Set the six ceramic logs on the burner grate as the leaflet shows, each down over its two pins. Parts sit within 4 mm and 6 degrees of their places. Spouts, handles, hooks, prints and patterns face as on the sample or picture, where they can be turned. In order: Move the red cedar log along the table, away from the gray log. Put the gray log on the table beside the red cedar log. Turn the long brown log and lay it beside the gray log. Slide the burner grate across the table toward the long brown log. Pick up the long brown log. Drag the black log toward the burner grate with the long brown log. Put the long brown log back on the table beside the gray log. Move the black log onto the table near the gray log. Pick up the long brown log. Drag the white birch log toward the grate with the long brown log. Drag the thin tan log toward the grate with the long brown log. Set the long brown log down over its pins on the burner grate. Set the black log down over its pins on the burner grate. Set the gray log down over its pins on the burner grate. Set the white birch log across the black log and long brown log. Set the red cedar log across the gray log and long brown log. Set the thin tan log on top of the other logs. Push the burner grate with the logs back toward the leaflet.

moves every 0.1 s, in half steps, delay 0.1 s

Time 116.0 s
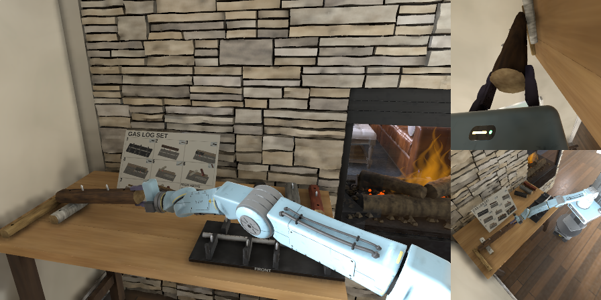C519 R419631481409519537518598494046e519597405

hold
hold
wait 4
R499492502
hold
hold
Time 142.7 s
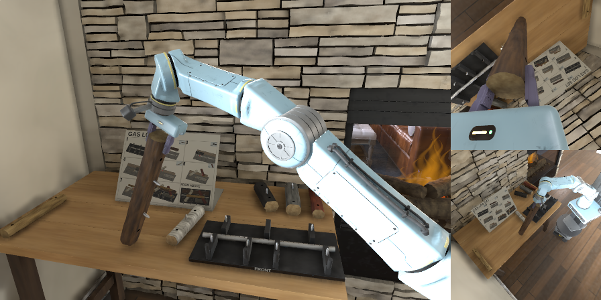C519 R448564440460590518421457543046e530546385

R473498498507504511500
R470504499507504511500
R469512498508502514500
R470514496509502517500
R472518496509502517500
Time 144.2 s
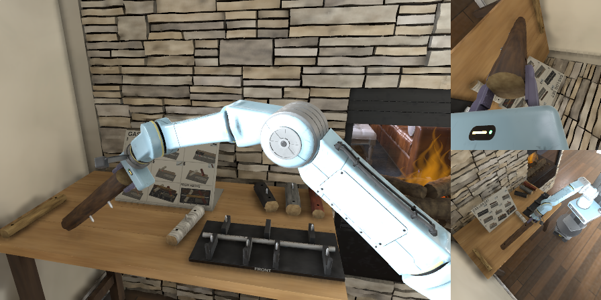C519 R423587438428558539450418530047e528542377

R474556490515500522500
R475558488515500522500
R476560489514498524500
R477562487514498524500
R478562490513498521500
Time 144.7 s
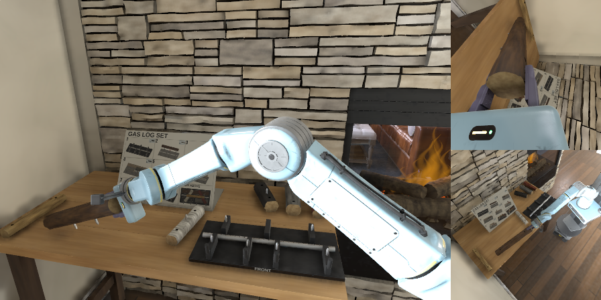C519 R415604436419538544468407519047e523549379

R478558485512498519500e472548512
R482550487511496520500e475548511
R487542490512496519500e479546513
R488538493509498517500
R488534493507500516500
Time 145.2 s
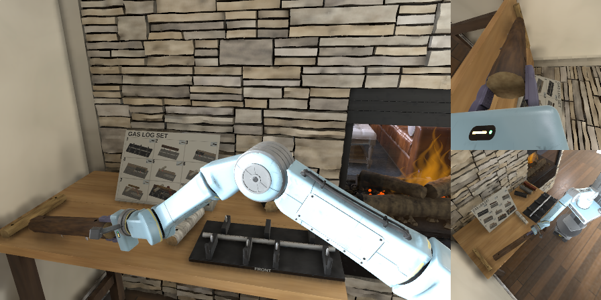C519 R410620433413521545481402510047e517562383

R489528491508498514500
R494520494509498512500
R497514498506498510500
R498508496506500510500
R497502498
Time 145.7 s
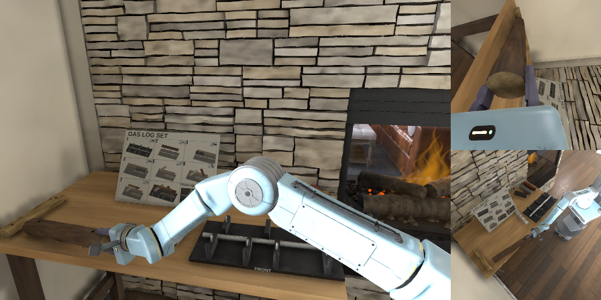C519 R408628431411514544487401506047e513570385

hold
hold
hold
R500494500504500509500
hold
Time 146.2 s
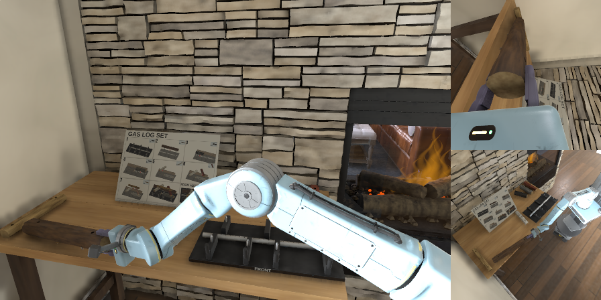C519 R408628431412513545488401506047e513571385

R500496500
hold
hold
hold
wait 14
R498492499503500506500
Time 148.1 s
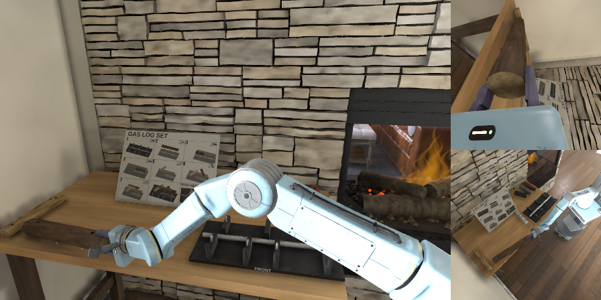C519 R408628431411513545488401506047e513572385

R497490498502500504500
R494486499503500506500
R490482497
R487478495505498512500
R482476492505498512500
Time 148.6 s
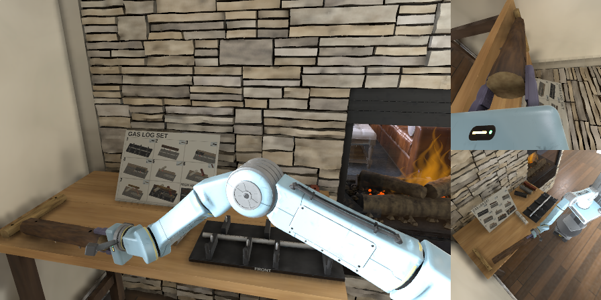C519 R406626431412514545487401507047e513571384

R478476494505500512500
R474480492504500514500
R468484488
R461488492503498511500
R453490489501500510500
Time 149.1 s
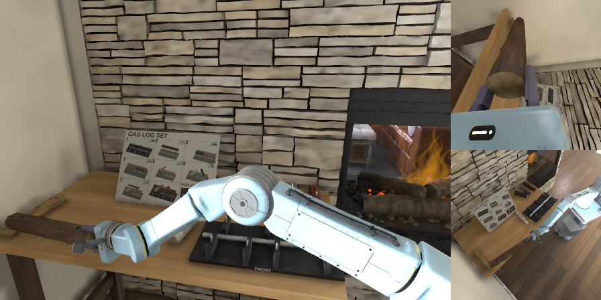C519 R399622428411511543491401507047e511574383

R450496487500498512500
R451498488501498510500
R453498489501498510500
R460502489
R468506491503498511500
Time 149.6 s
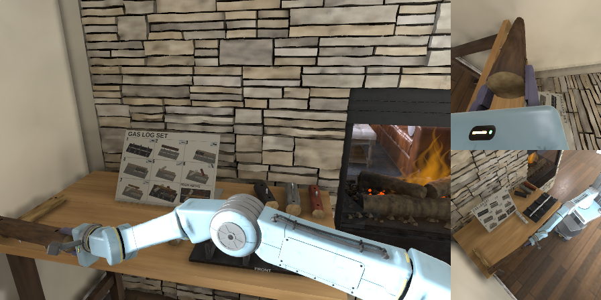C519 R385622425410510542493401510047e505588378

R475508495
R480506495503500511500
R486502497
R490500497
hold
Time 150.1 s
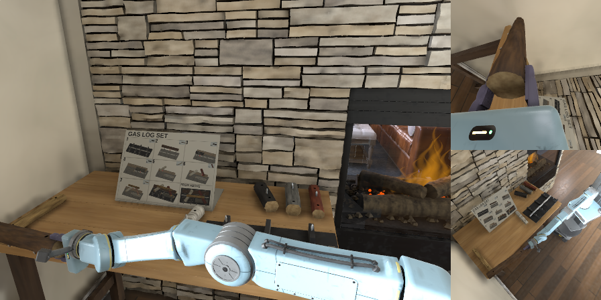C519 R380625423409509541495401510047e502603376

hold
hold
hold
hold
R498494499
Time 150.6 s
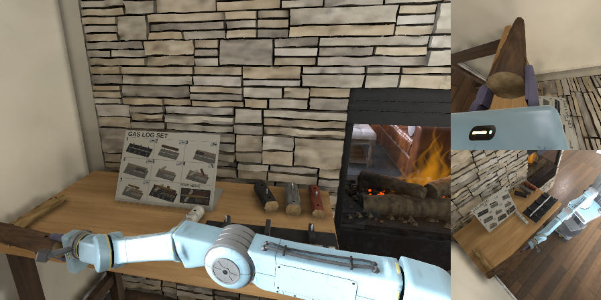C519 R380626424409508541495401510047e502605376

hold
hold
hold
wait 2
R496494500
hold
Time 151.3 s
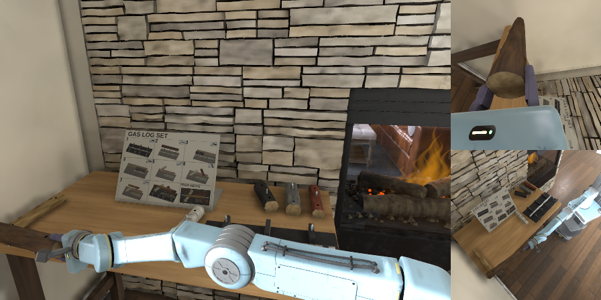C519 R380625424409508541495401510047e502605376

hold
hold
hold
R500498500502500508500
R500502500
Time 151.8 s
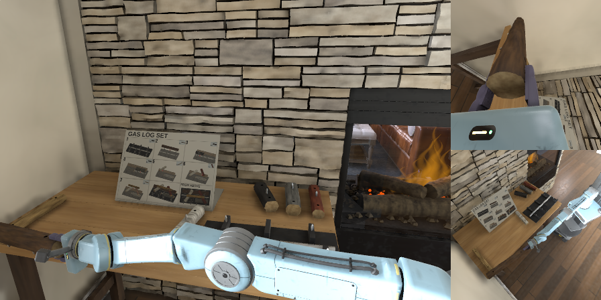C519 R379626423409508541495401510047e501606376

R500510500501500510500
R501518498499502509500
R501524498498502511500
R501522498499500513500
R503516506
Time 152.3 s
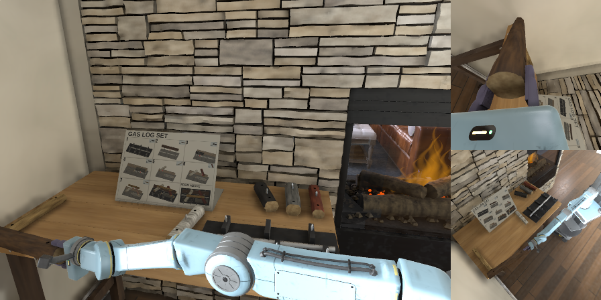C519 R380631423409507541499401513047e501609376

R506508510502502508500
R507496504502504508500
R503496495504504509500
R499492486503508506500
R496490475503512506500
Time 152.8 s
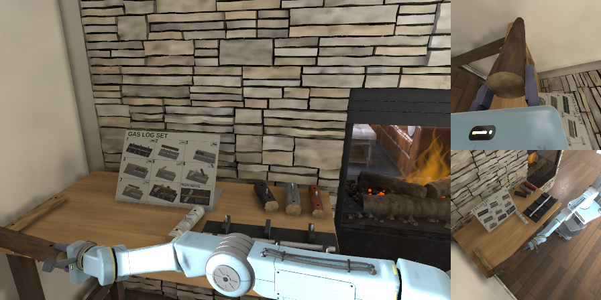C519 R381634424410506543500401514047e502610376

R495488465503516506500
R494488462503518506500
R494488462503518506500
R497488466501518505500
R499490469501516505500
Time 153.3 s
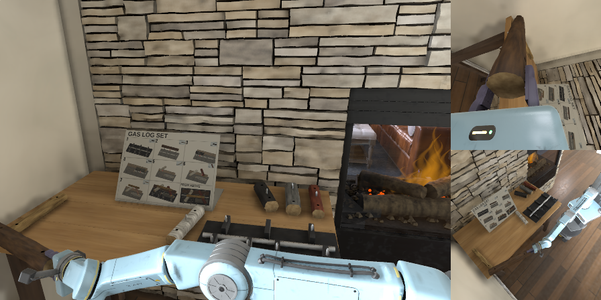C519 R380632414418507557502401515047e499608368

R503490474502516504500
R508490482502512504500e496482475
R514488487502510504500
R519486490503508502500
R525488496503506502500
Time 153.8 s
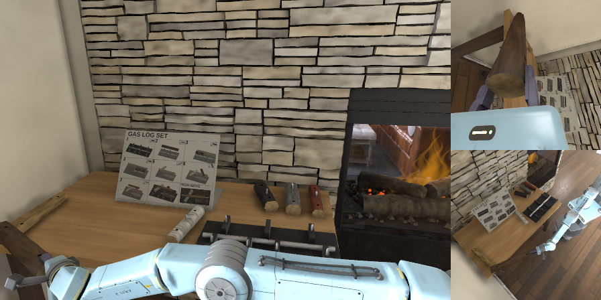C519 R382630408424509565502401516047e498604362

R531486502502506504500
R530486504
R529488505504504505500
R528488507
R529490510505504503500
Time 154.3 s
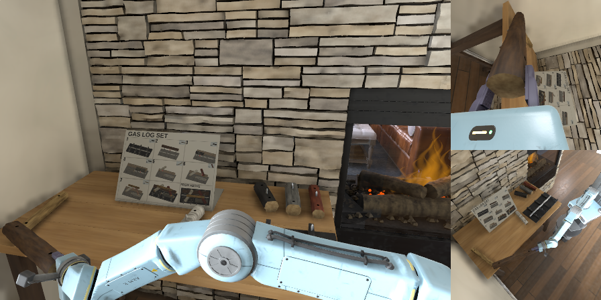C519 R390628408425511566501402518047e500588362

R529492510504502505500
R528492507503500506500
R528492507
R529494510
R527494509
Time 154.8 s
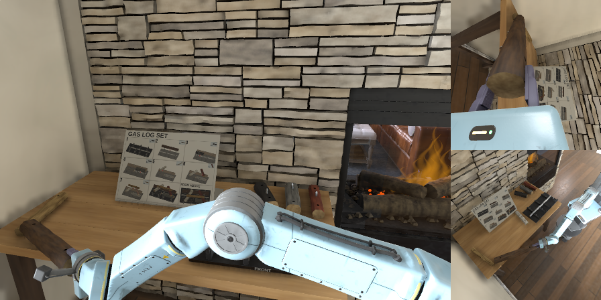C519 R398628411426513566500402519047e502577363

R526494510
R527494513
R529494514506500506500
R530494517
R530494517506498506500
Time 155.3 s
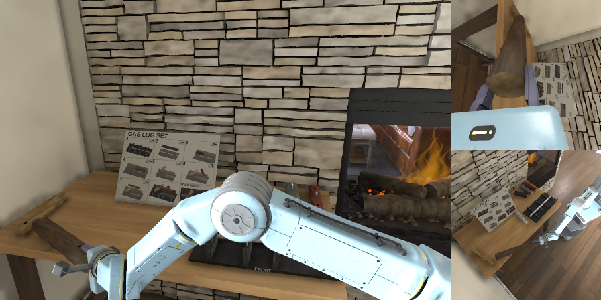C519 R406628414426513566500402519047e505571366

R529494519
R531494522506498506500
R533496526506496506500
R533494531505492507500
R535494532505492507500
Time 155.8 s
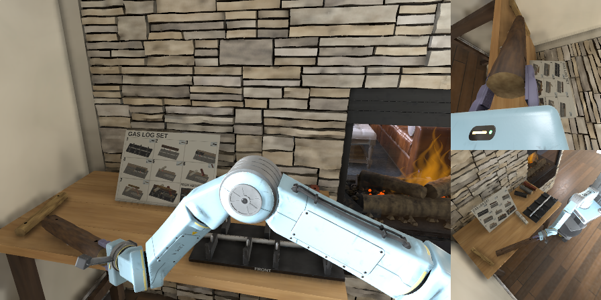C519 R415628420423513563499402518047e510565371

R534494533506494506500
R531494530506494506500
R525494526505496507500
R519494520503496506500
R512494511506498506500
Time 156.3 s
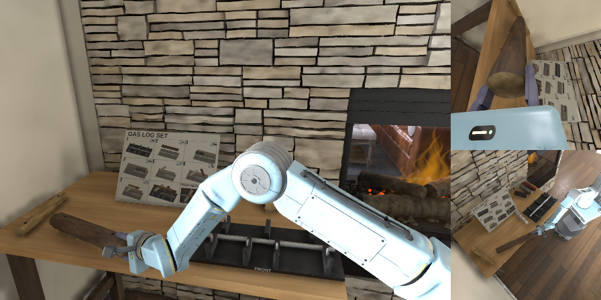C519 R423627428419512557498402518047e515561379

R508496507
R500494500507500508500
R496494495
R494490490508498507500
R490486485509500508500
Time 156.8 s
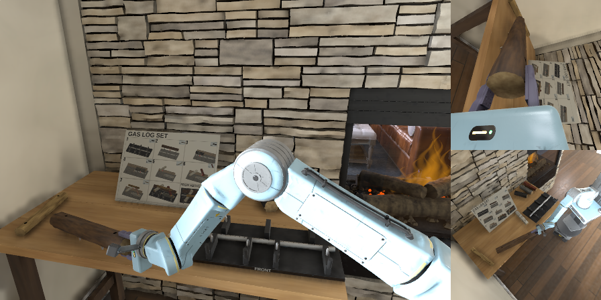C519 R424627429418512556497401517047e516560381

R489480482513498510500
R493476489514498508500
R499478495513498505500
R499478495513500505500
R498482496
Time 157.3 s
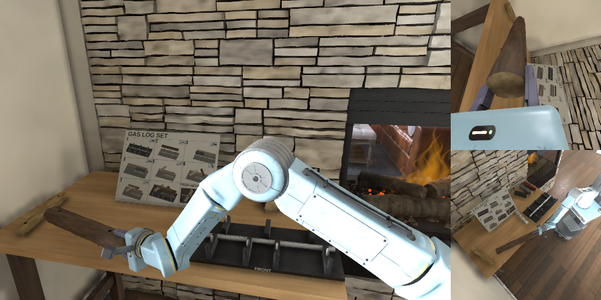C519 R422623425417508555497400509047e516559378

R498486499507500508500
R498490499507498508500
hold
hold
hold
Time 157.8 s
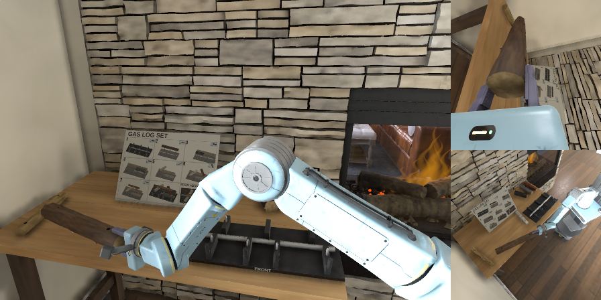C519 R422622425417506555498400507047e516558378

hold
hold
R497494501
R493494500
R485494498
R478494499503498506500
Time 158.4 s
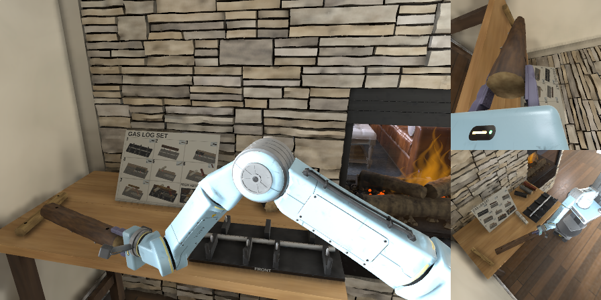C519 R421622425417506555498400507047e516559377

R470494499502496508500
R465492501502496508500
R457492498503498506500
R448490498501498505500
R444492498500496507500
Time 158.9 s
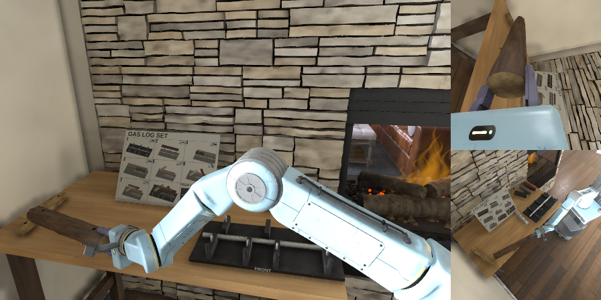C519 R411621424416509553496401510047e513563377

R441492498499496509500
R439492497502496508500
R439490497502496508500
R445492499502496508500
R453496501502496508500
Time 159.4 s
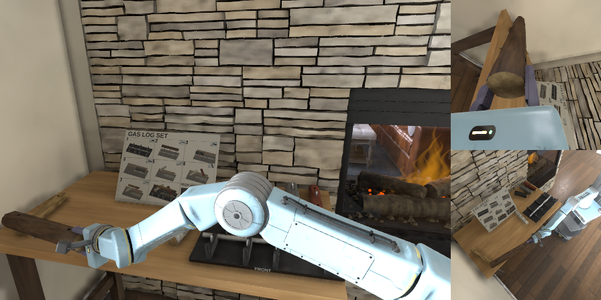C519 R394620424413511549495401514047e507575375

R461502503
R469506505502500508500
R475510504501498505500
R478514506
R483516509
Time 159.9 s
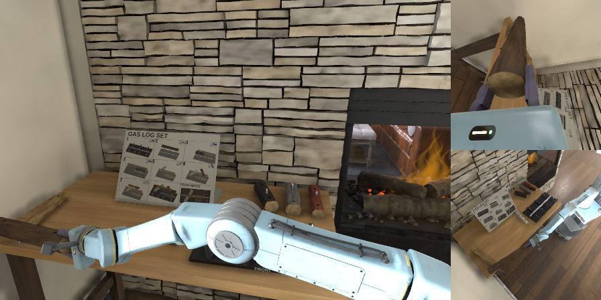C519 R385623424412513545493402516047e503589375

R484514507504500509500
R487508502
R494502503
hold
R497496498
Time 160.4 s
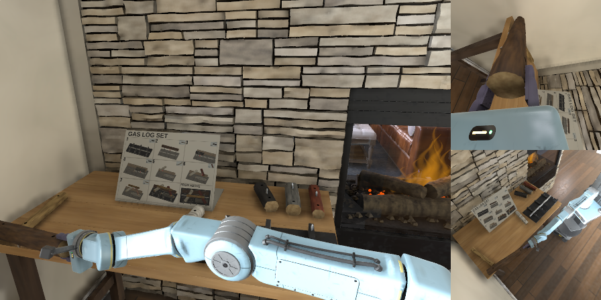C519 R383627426412513546494401516047e502600375

R497496498502500508500
hold
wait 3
R497494501
hold
R497494501
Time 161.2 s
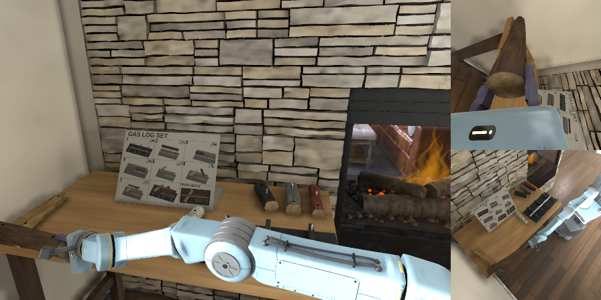C519 R382627426412513545494402517047e502600375

hold
R497494501
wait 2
R497498501
R496500502
R497504505503502506500
R497504505
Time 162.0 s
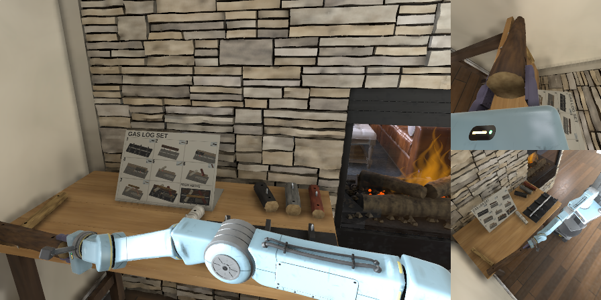C519 R382628426412513545494402517047e501602375

R494502499505504507500
R493498492505508507500
R493492480504512509500
R495492476502514508500
R497494473503516506500e490514465
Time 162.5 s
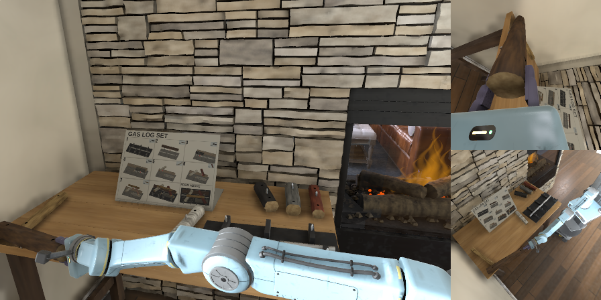C519 R382629425415513551496402517047e500604372

R498496471503516506500e489512464
R500496472503516506500e492514470
R501494478503516506500e495520476
R504494481504514505500e493510480
R507496483504512505500
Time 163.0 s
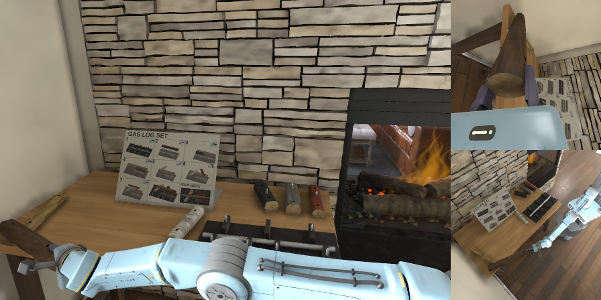C519 R382629417423513563499402518047e498605364

R511496488505510503500
R516496493503508502500
R522496499e500464477
R527496502502506504500e502460476
R531496506e505456480
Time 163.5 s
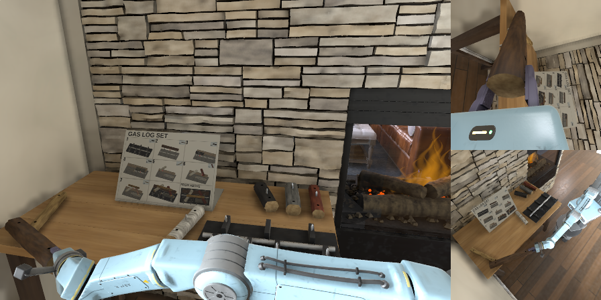C519 R385629414427512568500402518047e497598359

R535494511502504501500e507454483
R537494516503502499500e509456489
R537492519500500500500e510456494
R538488522500498500500e512454502
R540488523500498500500e516454509
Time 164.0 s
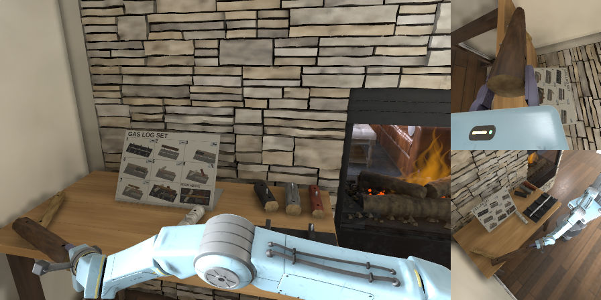C519 R394628417427514567498402518047e499585356

R536488525502498501500e516458516
R538488526502498501500e517462519
R537490528500496500500e521462524
R537490528500496500500e520466530
R536490530502496501500e521470533
